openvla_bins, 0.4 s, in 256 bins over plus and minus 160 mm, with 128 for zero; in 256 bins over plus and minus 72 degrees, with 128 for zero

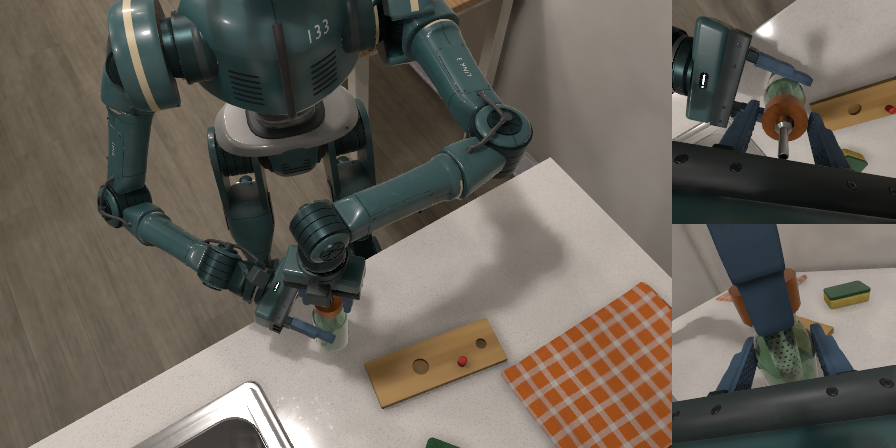R -1 154 1015, 92 39 -7, -38 80 -47, 57. L -13 118 964, 3 52 86, 98 17 -14, 54. Base. Camera 1041, -4 -52 -85

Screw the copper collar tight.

128 128 128 128 128 128 110 128 128 128 125 82 52 125 128 128 128
